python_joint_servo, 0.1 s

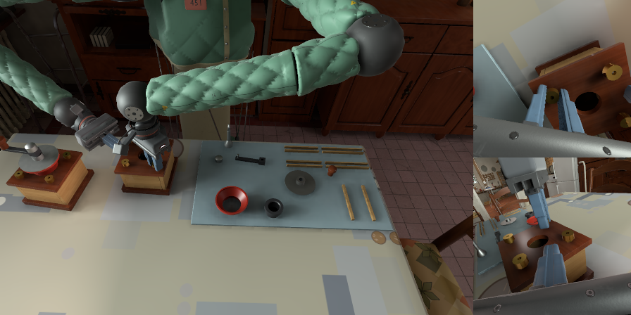R joints 100 100 -145 140 77 17 -24, 464 -331 111, 73 66 -19, 67 -74 0, 0. L joints 92 4 -104 107 87 -76 -132, 542 -244 115, 1 -1 -100, -82 -57 0, 19. Torso joints 647. Base. Camera 1078 -175 716, -63 19 -75, 26 97 3
right.servo_j([1.740, 1.747, -2.531, 2.435, 1.350, 0.295, -0.423])
right.gripper.move(0.000)
left.servo_j([1.599, 0.067, -1.807, 1.869, 1.516, -1.331, -2.304])
left.gripper.move(0.019)
torso.move(0.647)
base.move(0.000, 0.000, 0.000)

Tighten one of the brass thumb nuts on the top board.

right.servo_j([1.742, 1.738, -2.543, 2.426, 1.395, 0.274, -0.465])
left.servo_j([1.603, 0.065, -1.815, 1.868, 1.523, -1.322, -2.756])
left.gripper.move(0.008)
torso.move(0.648)
